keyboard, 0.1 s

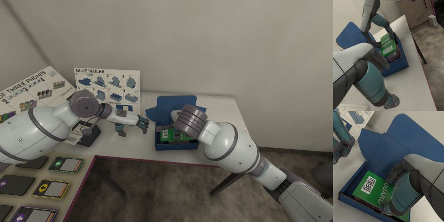R 48 529 361, 0 100 1, -3 -1 100, 56, tips 21 20 153, 30 94 155, 6 98 155. L -160 522 349, 5 99 9, -98 7 -21, 80, tips 21 -8 153, 30 -108 154, 5 -109 155. Base. Head -2 47. Camera 651, 0 73 69, 100 0 0

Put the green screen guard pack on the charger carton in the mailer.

R> f9 w5 x15
